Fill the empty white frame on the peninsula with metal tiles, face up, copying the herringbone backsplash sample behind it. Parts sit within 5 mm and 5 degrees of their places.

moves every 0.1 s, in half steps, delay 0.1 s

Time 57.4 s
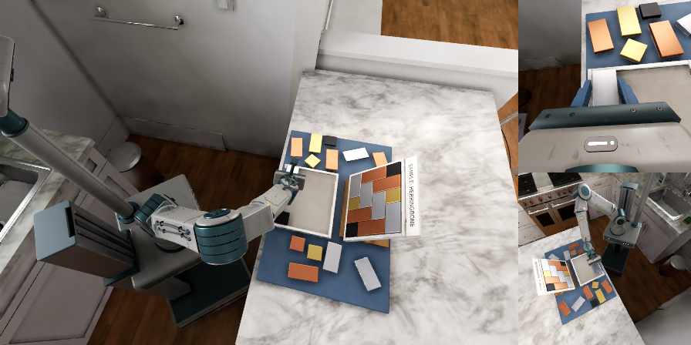C560 R527740383518569570597500475048e478639290

R499500499500498500508
hold
hold
hold
hold
R500480503
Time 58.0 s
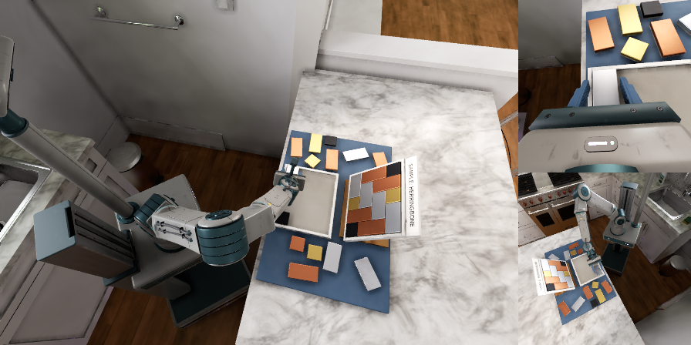C560 R527740383518569570597500476056e479640290

R503462511501500499504
R509456538506496497500
R515464565510490499500
R520480585511486497500
R522492590513486496500
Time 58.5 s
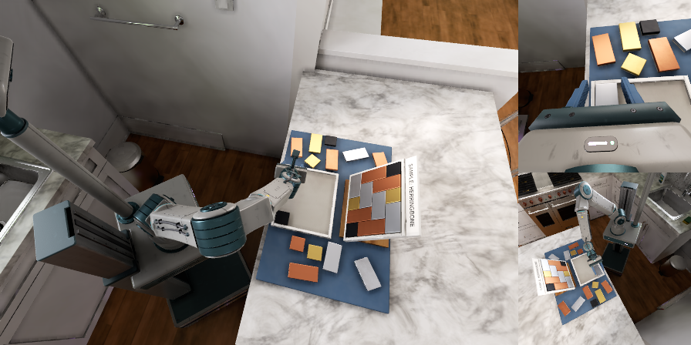C560 R529732392515566574598500480060e480638296

R519508590514488498500
R520518583513488499500
R515528565510490499500
R509530541507494499500
R504520516
